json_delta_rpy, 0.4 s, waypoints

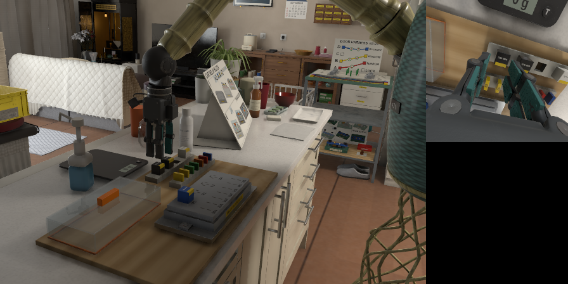R 798 4 104, 0 0 -100, -33 -94 0, 34. Base. Camera 567 990 472, 8 -94 -32, -99 -10 4

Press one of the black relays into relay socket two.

{"arm": {"position": {"x": 7.3, "y": -10.9, "z": -20.7}, "rotation": {"roll": -0.3, "pitch": -0.1, "yaw": 0.6}}, "base": {"forward": -0.8, "left": 0.0, "turn_left": 0.0}}
